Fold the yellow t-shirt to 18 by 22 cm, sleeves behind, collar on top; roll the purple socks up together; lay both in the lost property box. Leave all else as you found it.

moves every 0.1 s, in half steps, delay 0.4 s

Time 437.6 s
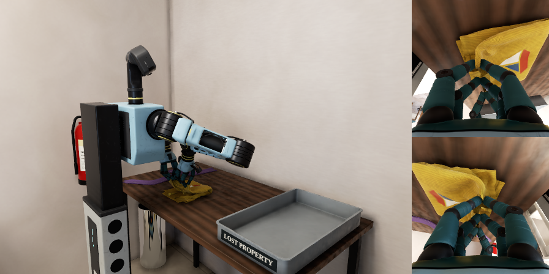C511 R473620576486595528435512425000t519495632i519511632m481505633r481495633e531565502 L457620595524595481585488551000t519504632i519487631m481495632r481505632e391562661

hold
hold
R501500498
hold
R500500500
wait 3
R498504499 L498502499
R498510499 L497508498
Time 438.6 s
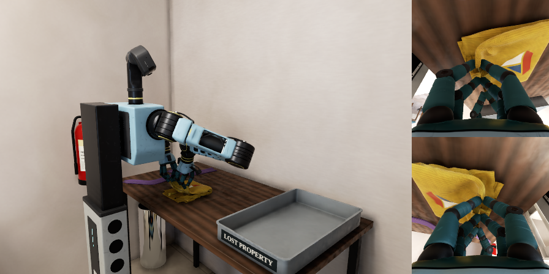C511 R473621575486595528435512425000t519495632i519511632m481505633r481495633e531566502 L456622595524595481585488551000t519504632i519487631m481495632r481506632e391563661

R498518499 L496514500501500498500
R498522499501502498500 L496520500
R497526498 L497524501501498498500
R497526498 L497526501501498498500
R497526498501502498500 L499526502499498497500
R497526498 L499526502
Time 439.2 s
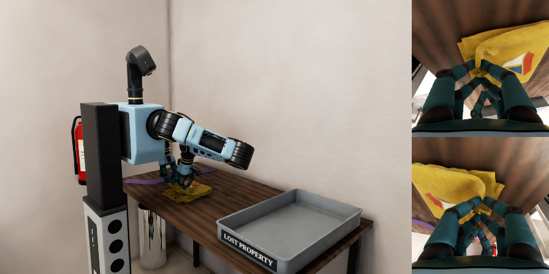C511 R473623576486595528435512425000t519495632i519511632m481505633r481495633e531567502 L456623595525595481585488551000t519504632i519487631m481495632r481506632e391563661

R498522499 L498522499501498498500
R498514499503502499500 L498514499
R498508499 L498508499
hold
R498500499500500500500
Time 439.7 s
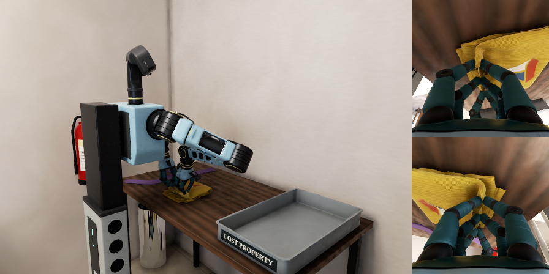C511 R473629576487595529434513426000t519495632i519511632m481505633r481495633e530569502 L456629595526595482584487552000t519504632i519487631m481495632r481506632e389565660

hold
hold
hold
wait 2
L501500498
hold
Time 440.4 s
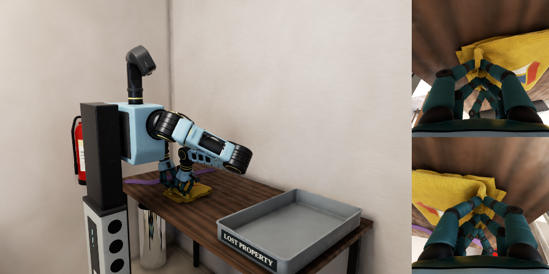C511 R473631576487595530434514426000t519495632i519511632m481505633r481495633e529570502 L456631595527595482584486552000t519504632i519487631m481495632r481506632e389566660

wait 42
R501490498 L500490500
R502480501499500502500 L502478501
R505464503498502503500 L505464503497500501500
R508454507498502503500 L509456505496498502500e508474509
R511448509496502502500 L513450510
R513448510496502502500 L515448511498498503500
R515448513497502505500 L516448512498498503500
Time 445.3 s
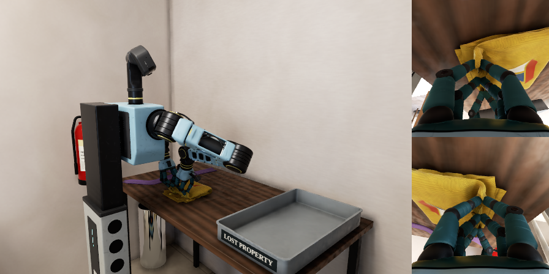C511 R473629576487595529434513426000t519495632i519511632m481505633r481495633e529570502 L456628596527595482584486552000t519504632i519487631m481495632r481506632e389566660

R519450515497504505500 L520450514495498504500
R522452517t500511495i500484493m500482491r500518491 L522452517
R524456518498504503500i500485494m500483492r500517492 L523454520496498502500
R527458522498502503500 L527458522498496503500
R528460523498502503500 L528460523498496503500
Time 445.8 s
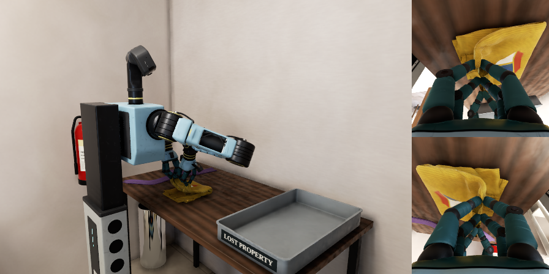C511 R476617578485595527432510427000t519495632i519511632m481505633r481495633e532565503 L459618598525595481583489554000t519504632i519487631m481495632r481506632e391560662

R532462525498502503500 L530462524498496503500
R532464525498504503500 L532464525496496502500
R534468526496504502500 L534466526495496504500
R534468529496504502500 L537468528
R536472530498504503500 L536472530498498503500
